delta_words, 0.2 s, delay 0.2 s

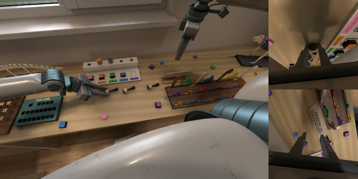R 233 358 439, 1 100 0, -36 0 -93, 50. L -168 527 307, 58 77 25, -39 0 92, 31. Base. Camera 548, 0 85 53, 100 0 0

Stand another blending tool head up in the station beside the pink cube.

R right 0 L left 1 up 13 away 1 cw 1 tipleft 1 close 7
